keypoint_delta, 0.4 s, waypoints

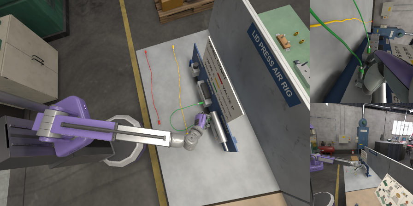R 178 898 167, 77 62 14, -18 0 98, 0, tips 20 34 104, 19 61 103, 7 32 70, -8 29 64, -17 31 56. Base. Camera 980, -15 94 30, 99 16 0

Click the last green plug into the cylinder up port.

R466471492502499489498499511t497492500i499508502m499503514r500502509l500499509
